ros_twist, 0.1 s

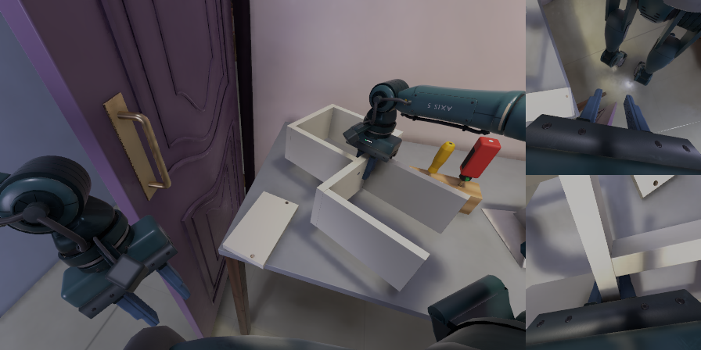R 466 -460 145, -3 4 -100, 94 33 -1, 18. L 286 43 213, -25 -27 -93, -31 93 -18, 40. Base. Head -22 42. Camera 109 -33 579, 69 -28 -67, -37 -93 0

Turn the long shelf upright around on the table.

right_twist: {linear: {x: 0.000, y: 0.000, z: 0.000}, angular: {x: 0.00, y: 0.00, z: 0.00}}
right_gripper: {position: 0.000}
left_twist: {linear: {x: 0.000, y: 0.000, z: 0.000}, angular: {x: 0.00, y: 0.00, z: 0.00}}
left_gripper: {position: 0.040}
cmd_vel: {linear: {x: 0.000, y: 0.000}, angular: {z: 0.00}}
head: {pan: 0.00, tilt: 0.00}
